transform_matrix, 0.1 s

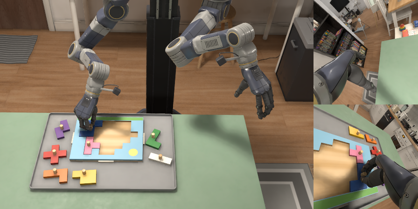R 428 -309 837, 0 0 -100, 86 -51 0, 9, tips 15 32 124, 24 57 126, 6 55 125, -10 43 56, -22 42 51. L 573 271 1119, 0 0 -100, -82 -57 0, 96, tips 15 12 123, 21 -106 124, 4 -106 125, -13 -107 122, -28 -104 102. Base. Camera 1437 -70 1990, -70 2 -71, 1 100 3
right matrix: 0.506 0.862 0.005 0.428 0.862 -0.506 0.002 -0.309 0.004 0.004 -1.000 0.837; gripper: 0.009; thumb: 0.015 0.032 0.124; index: 0.024 0.057 0.126; middle: 0.006 0.055 0.125; ring: -0.010 0.043 0.056; little: -0.022 0.042 0.051
left matrix: 0.572 -0.820 -0.001 0.573 -0.820 -0.572 -0.004 0.271 0.003 0.004 -1.000 1.119; gripper: 0.096; thumb: 0.015 0.012 0.123; index: 0.021 -0.106 0.124; middle: 0.004 -0.106 0.125; ring: -0.013 -0.107 0.122; little: -0.028 -0.104 0.102
base: 0.000 0.000 0.000

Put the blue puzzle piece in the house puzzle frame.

right matrix: 0.506 0.862 0.006 0.428 0.862 -0.506 0.002 -0.309 0.004 0.004 -1.000 0.837; gripper: 0.021; thumb: 0.015 0.024 0.124; index: 0.025 0.067 0.126; middle: 0.006 0.065 0.125; ring: -0.010 0.042 0.057; little: -0.021 0.041 0.052
left matrix: 0.572 -0.820 -0.001 0.573 -0.820 -0.572 -0.004 0.271 0.003 0.003 -1.000 1.119
